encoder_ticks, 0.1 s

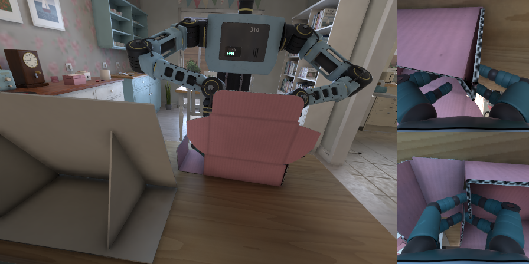R joints 63 38 -94 106 52 -74 -13, 440 -118 25, 21 -2 -98, 5 100 -1, 0, tips 18 3 124, 19 15 119, -19 7 117, -19 -7 116. L joints 42 46 -77 113 23 -52 -23, 477 82 41, 54 -32 -78, 24 95 -22, 35, tips 19 26 110, 19 -26 110, -19 -26 110, -19 26 110. Torso joints 757. Base. Camera 958 -128 323, -92 -4 -38, -7 100 5
2770,2485,981,3253,2637,1203,1900,0,18,3,124,19,15,119,-19,7,117,-19,-7,116,2521,2568,1175,3328,2314,1457,1788,35,19,26,110,19,-26,110,-19,-26,110,-19,26,110,757,0,0,2048

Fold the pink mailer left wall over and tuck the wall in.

2771,2483,984,3248,2642,1203,1896,0,19,20,109,19,0,112,-19,-2,111,-19,2,111,2523,2567,1177,3327,2318,1456,1785,35,19,26,110,19,-25,110,-19,-26,110,-19,25,109,756,0,0,2048
